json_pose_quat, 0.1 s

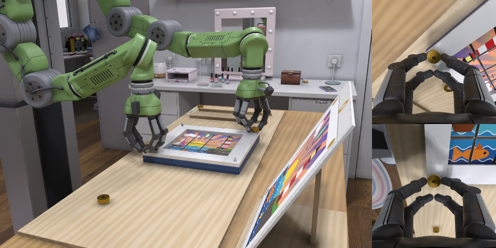R 405 -161 60, 0 0 -100, 100 2 0, 26, tips 18 -20 147, 18 22 147, -18 8 143, -18 -10 143. L 634 109 59, 0 0 -100, -66 -75 0, 24, tips 19 19 147, 18 -21 147, -18 -8 143, -18 7 143. Base. Camera 851 -983 400, -35 89 -29, 93 36 -3
{"right": {"position": [0.405, -0.161, 0.060], "rotation": [0.000, 0.701, 0.714, -0.001], "gripper": 0.026, "thumb": [0.018, -0.020, 0.147], "index": [0.018, 0.022, 0.147], "middle": [-0.018, 0.008, 0.143], "ring": [-0.018, -0.010, 0.143]}, "left": {"position": [0.634, 0.109, 0.059], "rotation": [0.001, -0.936, 0.351, 0.001], "gripper": 0.024, "thumb": [0.019, 0.019, 0.147], "index": [0.018, -0.021, 0.147], "middle": [-0.018, -0.008, 0.143], "ring": [-0.018, 0.007, 0.143]}, "base": [0.000, 0.000, 0.000]}

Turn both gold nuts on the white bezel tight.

{"right": {"position": [0.414, -0.159, 0.060], "rotation": [-0.001, 0.489, 0.872, -0.001], "gripper": 0.035, "thumb": [0.018, -0.026, 0.146], "index": [0.018, 0.025, 0.147], "middle": [-0.018, 0.020, 0.145], "ring": [-0.018, -0.021, 0.146]}, "left": {"position": [0.632, 0.102, 0.061], "rotation": [0.001, -0.987, 0.158, 0.001], "gripper": 0.028, "thumb": [0.019, 0.023, 0.147], "index": [0.018, -0.024, 0.147], "middle": [-0.018, -0.013, 0.143], "ring": [-0.018, 0.012, 0.143]}}
